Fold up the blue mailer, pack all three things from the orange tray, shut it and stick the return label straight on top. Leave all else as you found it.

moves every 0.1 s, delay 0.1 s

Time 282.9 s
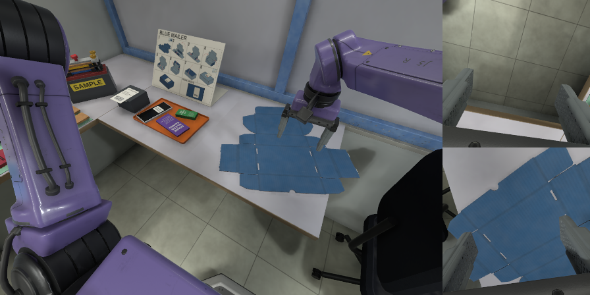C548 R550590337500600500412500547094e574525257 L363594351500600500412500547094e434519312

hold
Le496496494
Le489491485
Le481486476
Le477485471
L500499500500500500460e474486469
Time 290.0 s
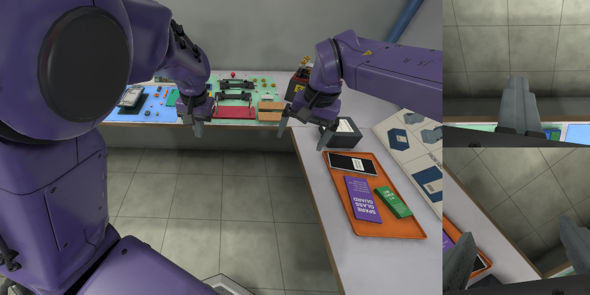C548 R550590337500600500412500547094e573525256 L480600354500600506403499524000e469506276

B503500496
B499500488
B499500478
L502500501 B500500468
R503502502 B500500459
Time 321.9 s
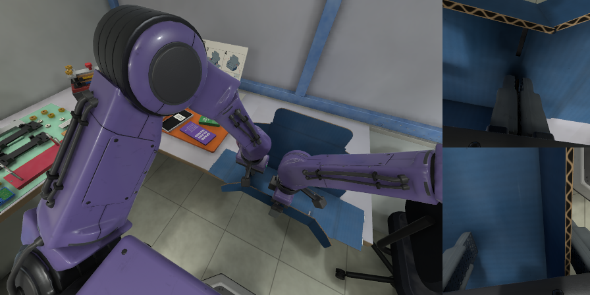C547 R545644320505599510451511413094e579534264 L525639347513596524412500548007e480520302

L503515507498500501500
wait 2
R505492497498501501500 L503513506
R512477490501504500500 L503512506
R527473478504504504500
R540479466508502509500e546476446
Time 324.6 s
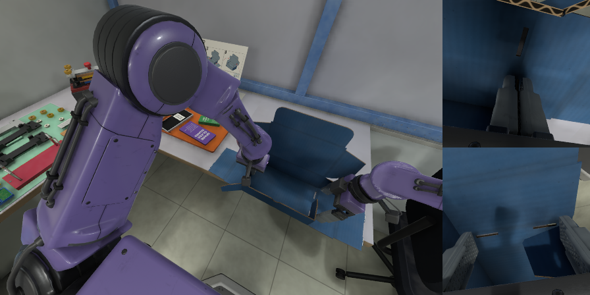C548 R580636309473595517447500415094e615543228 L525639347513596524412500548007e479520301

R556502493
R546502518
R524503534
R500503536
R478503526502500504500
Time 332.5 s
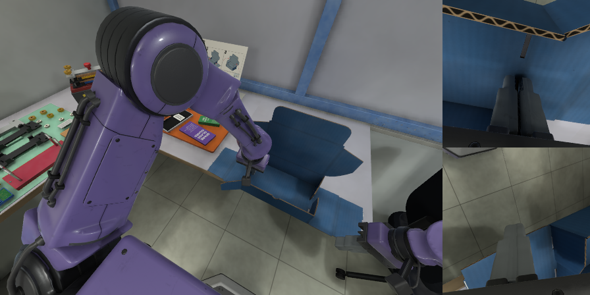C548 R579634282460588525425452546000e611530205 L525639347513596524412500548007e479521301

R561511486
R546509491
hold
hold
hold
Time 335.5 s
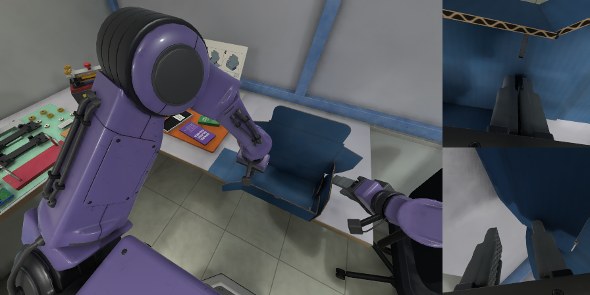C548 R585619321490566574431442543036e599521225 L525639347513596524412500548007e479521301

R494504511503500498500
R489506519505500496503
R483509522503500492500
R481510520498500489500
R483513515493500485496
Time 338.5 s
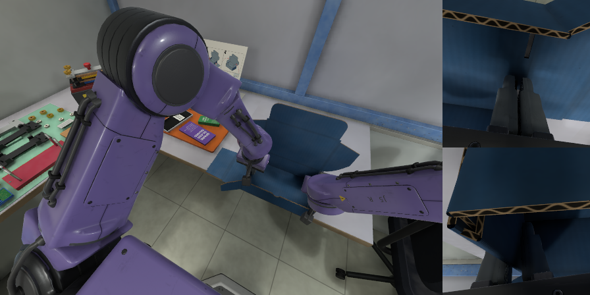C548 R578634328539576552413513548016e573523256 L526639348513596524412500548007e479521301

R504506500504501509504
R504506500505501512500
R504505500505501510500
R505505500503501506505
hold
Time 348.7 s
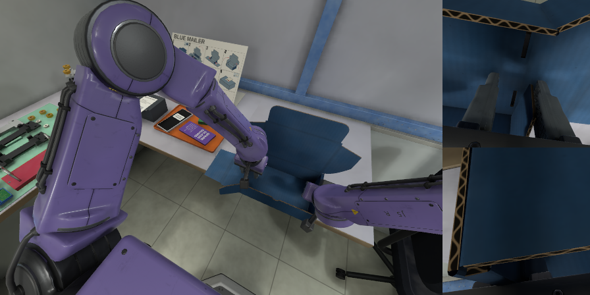C548 R575638324530578555412500547014e580525253 L525638345513596524412500547040e469522310

L547500496505500497500e532509489
L554500491505500498500e535511489
L551501491504500498500e531513491
L536501493e521510495
hold
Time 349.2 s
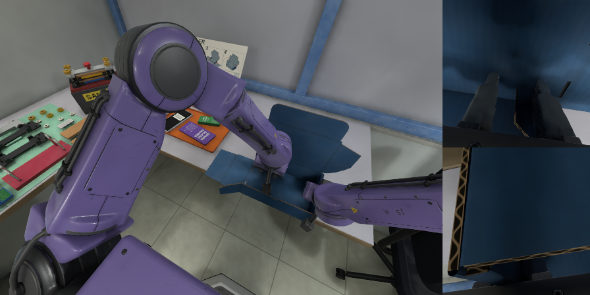C548 R575638324529579555412499548014e580525253 L543638343515594530412500547040e480526307

hold
hold
hold
hold
hold
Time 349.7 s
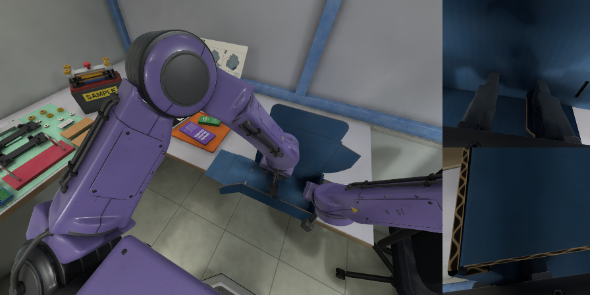C548 R575638324529579555412499547014e580525253 L544638342516594530412500547040e481526306

hold
L501501502
L501501503
hold
hold
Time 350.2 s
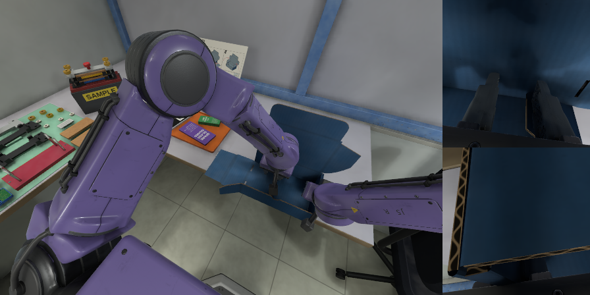C548 R575638324529578555412499547014e580525253 L544638343516594530412500547040e481526307

hold
R501507501501500499500 L487494495496500502460
R501508501500500500500 L474486488493499504500
R501508501500500500500 L461478483491499505500
L457476481490499505500
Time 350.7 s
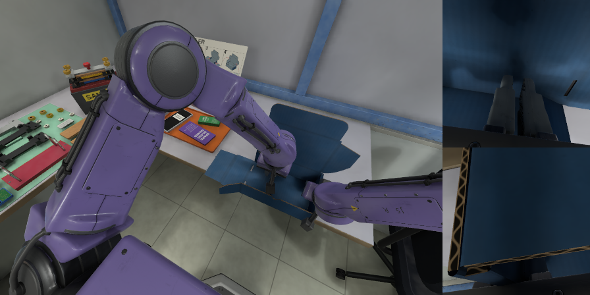C548 R575638324528580553412499547014e580525253 L538635340513596526411500546000e475523308

L455476481491500505500
L455476482491500505500
L455477482491500505500e449486501
L455477482491500504500e448488500
L455477482491500504500e448490497
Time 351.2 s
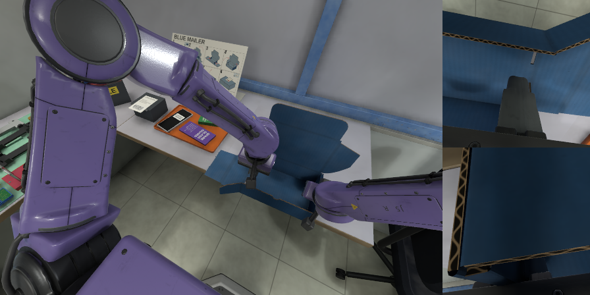C548 R575638325528580553412499547014e580525254 L521625333508599514411500546000e456516309

L456479480492500504500e451491494
L460488474492500505500e461494492
L465500467492500505500e473496493
L473515463492500505500e489498497
L481526464493500504500e504501501
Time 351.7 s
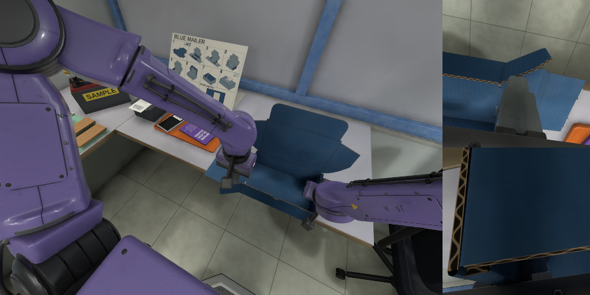C548 R575638325528580553412500547014e580525253 L505622323503600504411500546000e441513306

L492537473e521505508
L499542485e531509512
L495537504e521511515
L486527522e503513516
L484516541e488516519
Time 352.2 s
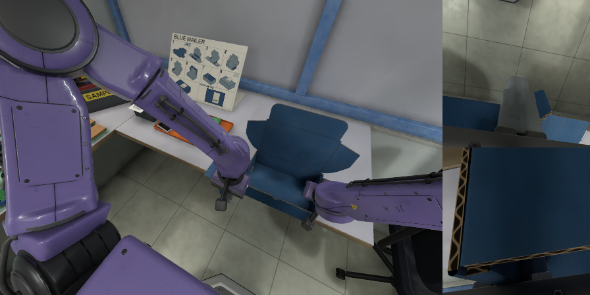C548 R575639324528580553412499547014e580525253 L501635318500600500411500546000e448516310

L490510554e486520523
L507506558e496523524
L524504555e511524524
L544502541e529522519
L558500525e542520513
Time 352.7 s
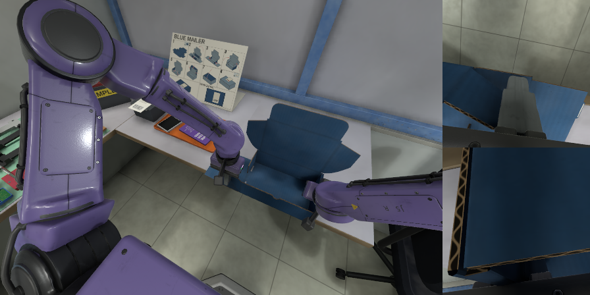C548 R575638324528580552412500548014e580525253 L505638338500600500411500546000e448525319

L561500505e545515505
L555500489e541509498
L543500476e534503493
L532500470
L522500470
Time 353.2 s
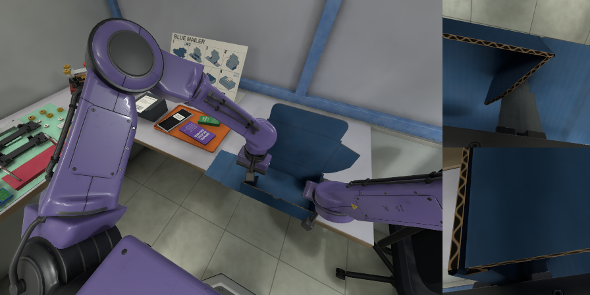C548 R575638324528580553412499547014e580525253 L525638335500600500411500546000e463528319

L513501475
L507500484
L501500495
L488499513
L474499529499500498500
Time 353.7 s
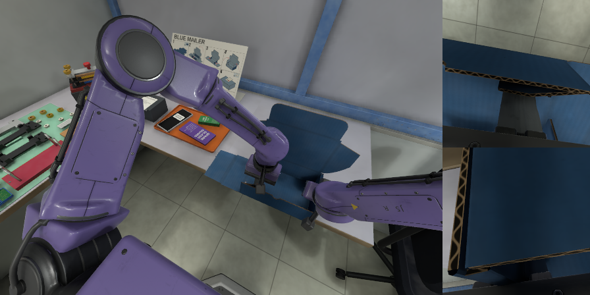C548 R575638325528580553412499547014e580525253 L527638329500600500411500546000e466527316

L460498537496500493500e446506520
L452498535493500487500e424512523
L446497526491500484500e408516519
L443497517491500483500
L441495509491500483500
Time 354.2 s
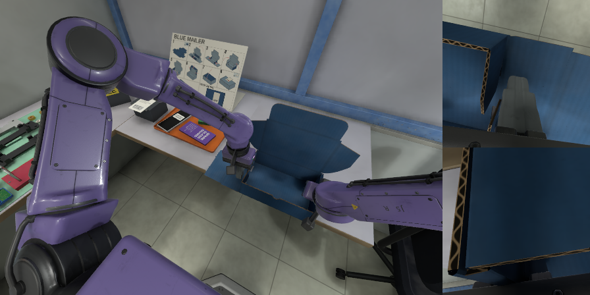C548 R575638324528580553412499547014e580525253 L509636341515598492413517545000e439531323

L440494504492500484500
L439496503492500485500
L438499504493500486500e412543473
L438502505493500488500e418550467
L442505505494500489500
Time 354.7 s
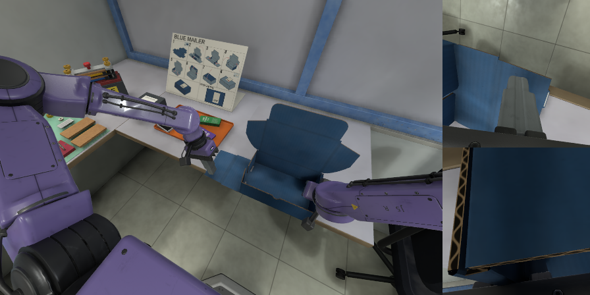C548 R575638325528580553412499547014e580525253 L485635344536592482419540542000e401544316

L458505504495500493500
hold
hold
hold
hold
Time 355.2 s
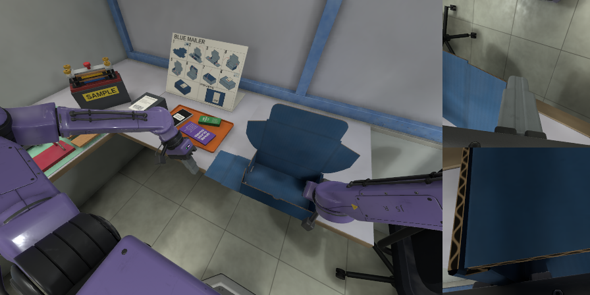C548 R575639324528580553412499547014e580525253 L474636344542588479422547540000e390554310

hold
L503520501499500498500
L507539501498500497500
L516545500
L524536500
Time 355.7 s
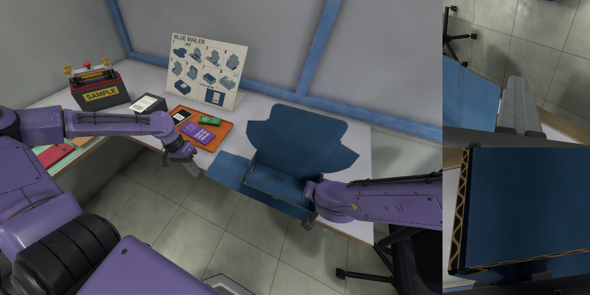C548 R575638324528580553412499547014e580525253 L476644344544587477423549539000e392557313

L526517500500500499500
L522501501
L513480502
R501506501 L506462503501499499500e490493488
L508446500505496496500
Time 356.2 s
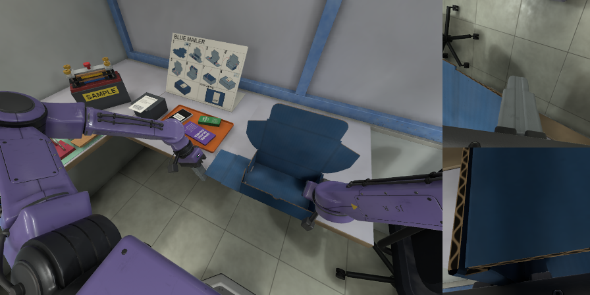C548 R576639324528580552412500548014e580525253 L483644344544587477423550539000e398554318

L513439498510493493500
L527439500512490488500
L540445505512488484500e486500484
L554457513511487482500
L562469520512487482518
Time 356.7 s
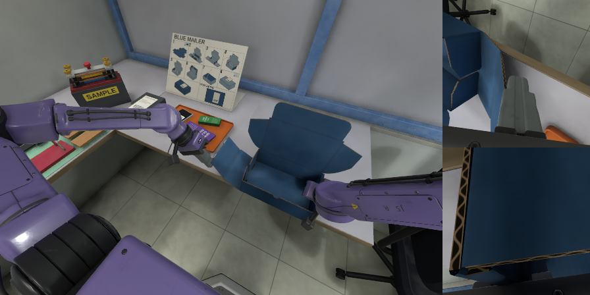C548 R576638325528580552412499548014e580525254 L493622345559581495426556537000e390553310

L563483525514486485500
L561493526516486488531
L551500522516488492500
L540503516515490495500e611412495
L528504512514492497500e616422480
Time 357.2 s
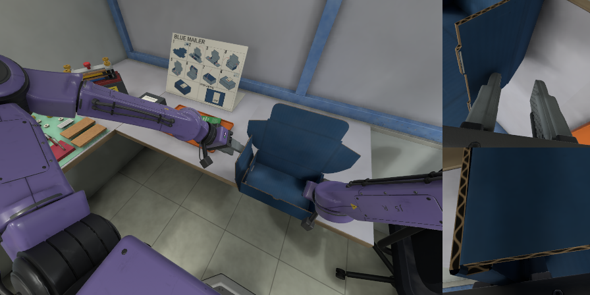C548 R575638324528580552412500548014e580525253 L514618354569569521428560536036e415530316

L516502509510494499500e590447478
L507501508
hold
hold
hold
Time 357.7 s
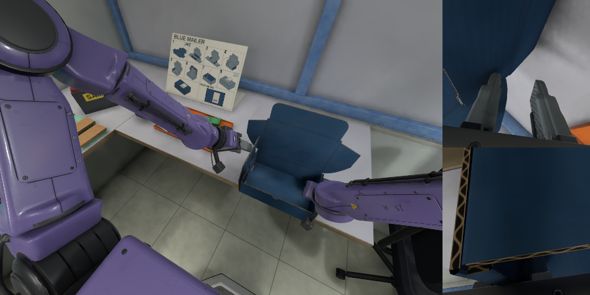C548 R576638324528580552412500548013e580524253 L518619356568566531427557537035e437517310

hold
hold
hold
L502501501
hold
hold
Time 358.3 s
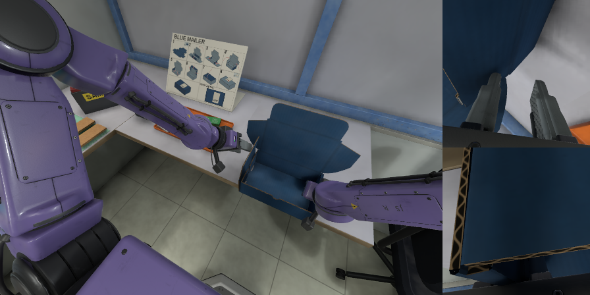C548 R575638324528581552412500548013e580524253 L518619356568566531427557537035e437517310

hold
L512503499503498498500
L522505498506497498504
L527508495508497502500
L526508494508498506500
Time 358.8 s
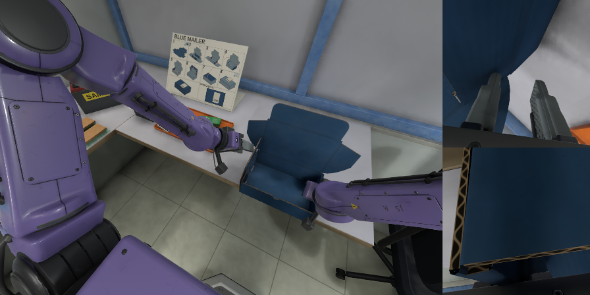C548 R576638324528581552412500548014e580525253 L522619355569564534427557538039e451514307

L518507495506499507500e536497487
Le503502503
Le478507517
Le469509521
Le468511521
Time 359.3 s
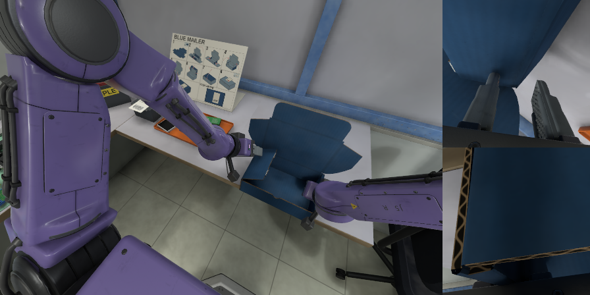C548 R576639324529581552413500549014e580525254 L527621354564566540423550540039e454514306

L503501500499501500496e470512520
L505504499501501504500e493505508
L507509499505501511500e528496489
L508515498509500517500e560490469
L508518498511500521500
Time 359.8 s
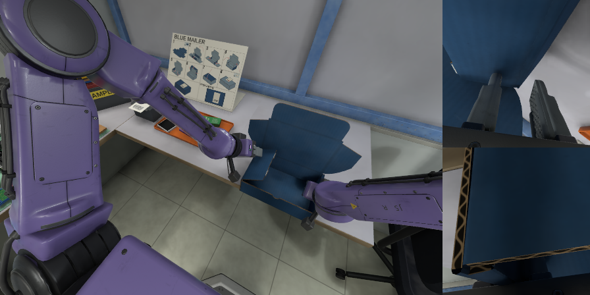C548 R576639324529581552413500549014e580525254 L528622353560568541421545542035e456515307

L506516499509500519500e563497463
L504511499e533501482
Le503502503
L500504501e484504517
L500504501500500501500e476506524
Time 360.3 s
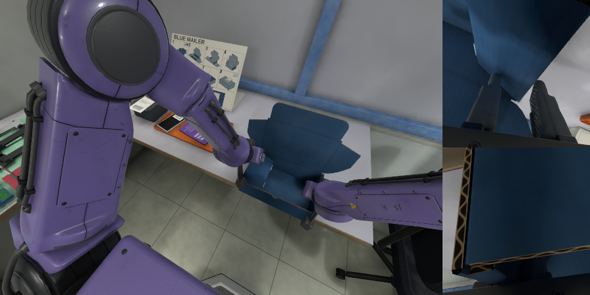C548 R575639324528581552413499548013e579525254 L529626353547574548414525545035e468514300

Le472508526
Le470511528
Le467514530
Le464518532
L501504501500501502503e469519530
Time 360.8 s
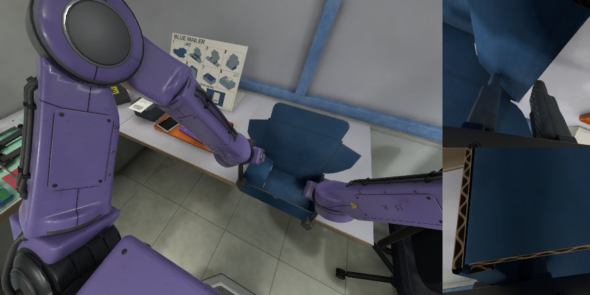C548 R576638324528581552412500548014e580524254 L529626353547574549414524545035e456518311

L501510500503500508500e497512515
L502516500507500515500
L503522499510500520500
L504525499511501523500
L501522500510501523500
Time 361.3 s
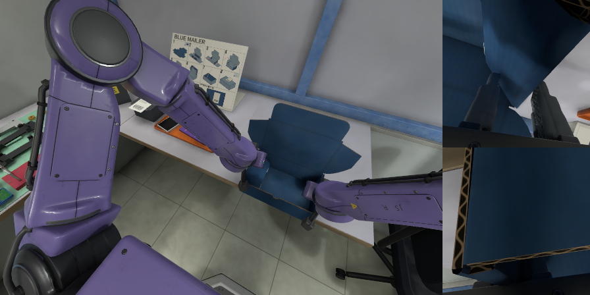C548 R575639325528581552412499548014e579525254 L530631353534576556412505546038e465520311

L498516502509500520472
L496509503507500514500
L497506503
L499506502
L499505502500499503500
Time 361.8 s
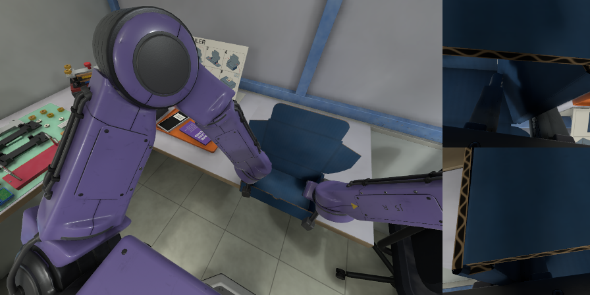C548 R576639325528581552412500548014e580525254 L529634353523575562413488547032e477521304

L498505503497499496500
L497504503494499491500
L497504503493499491500
L498505502495499495500
hold
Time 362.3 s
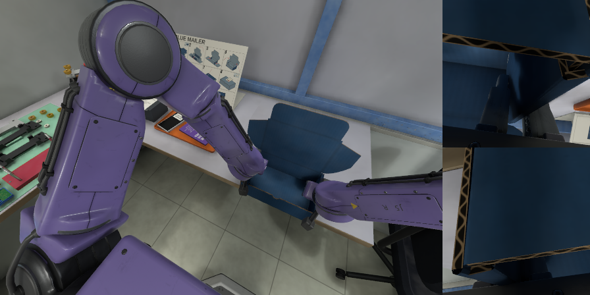C548 R576639324528581552412500548014e580525254 L528633354531576558412500547015e468521309

hold
L501505501499500501500
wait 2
L501506501
L501512501
L501518501499500501506
L501524501
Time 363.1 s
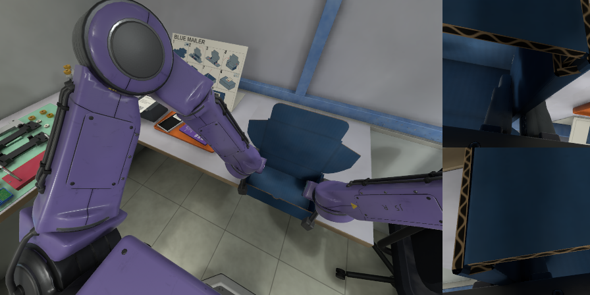C548 R576639325528581552412499548014e580525254 L528633354531576557412500547014e468521310

L501530501
L501529502500500500506
L501523502
hold
hold
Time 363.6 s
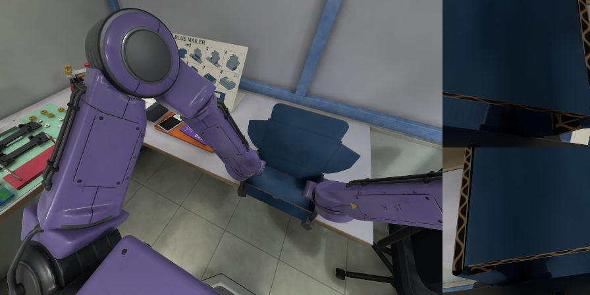C548 R576639325528580552412499548014e580525255 L528637354530577556412501547015e469524313

hold
hold
L500516504503500503500
L499516504504500506510
L497517505506500509505
L496517506508499511512
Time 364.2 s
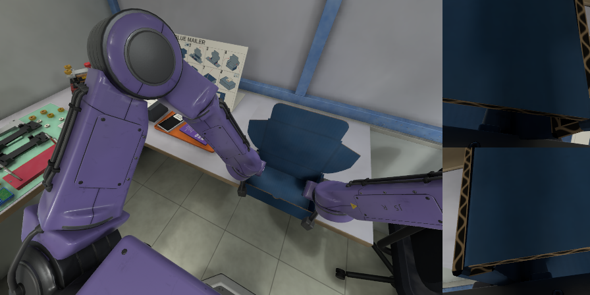C548 R576639325528580552412500548013e580525255 L527638354527578556412496547025e472523310

L495516507510499511500
L496516507510499511507
L497516506
hold
L500516505506500502500
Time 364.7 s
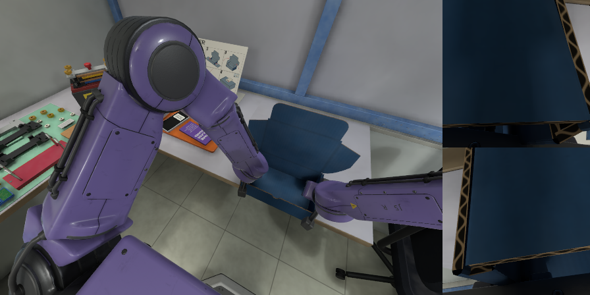C548 R576639325528580552412499548013e580525255 L525638355517578560413483547034e479523305

hold
hold
L500516506506499500500
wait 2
L499517506508499502510e514514505
L497517506509499505515e516515504
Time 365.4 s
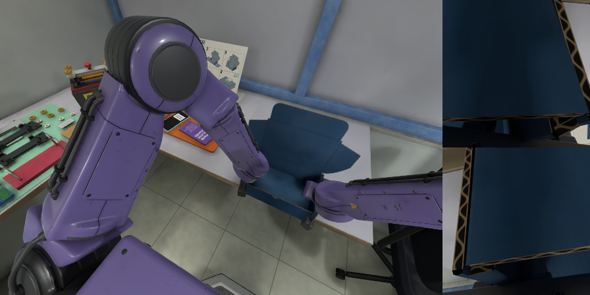C548 R576639325528580552412499548013e580525255 L525638355516578560414481548049e479523305

L497517506510499506500e517516505
L497517506509499506500e517517505
L498518506509499504500e516516504
hold
hold
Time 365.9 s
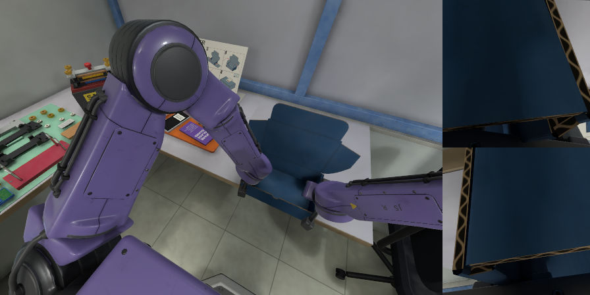C548 R576639325528581552412499548013e580525255 L525638355512577562416475548049e479523306

L498518505507498501500
hold
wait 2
L501510504506499498500
L502503504505500496483
L504500503504500494500
